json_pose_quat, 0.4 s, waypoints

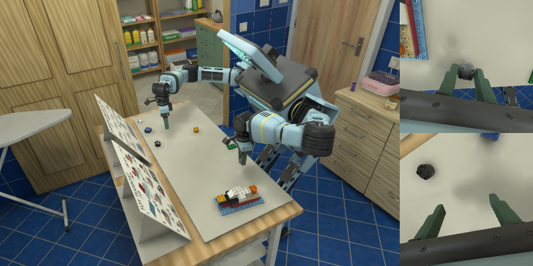R 577 -281 941, 0 0 -100, -24 -97 0, 80. L 386 185 939, 0 0 -100, -28 -96 0, 30. Base. Camera 938 962 1764, -34 -74 -58, -89 44 -5
{"right": {"position": [0.577, -0.281, 0.941], "rotation": [0.001, -0.992, 0.123, 0.002], "gripper": 0.080}, "left": {"position": [0.386, 0.185, 0.939], "rotation": [0.002, 0.990, -0.142, 0.003], "gripper": 0.030}, "base": [0.000, 0.000, 0.000]}

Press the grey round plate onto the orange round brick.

{"right": {"position": [0.577, -0.282, 0.941]}, "left": {"position": [0.411, 0.292, 0.940], "rotation": [-0.001, 0.996, -0.084, 0.001], "gripper": 0.000}}
